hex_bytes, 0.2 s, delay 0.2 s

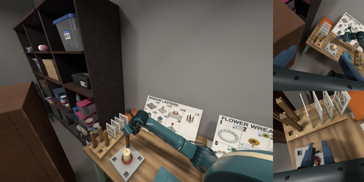R -61 464 433, -40 83 38, 68 0 73, 19. L -470 153 168, 38 64 67, 92 -22 -32, 110. Base. Head -26 23. Camera 630, 0 39 92, 100 0 0

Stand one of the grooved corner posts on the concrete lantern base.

7CF803850800800800E9D800800800800800800000800800800800800
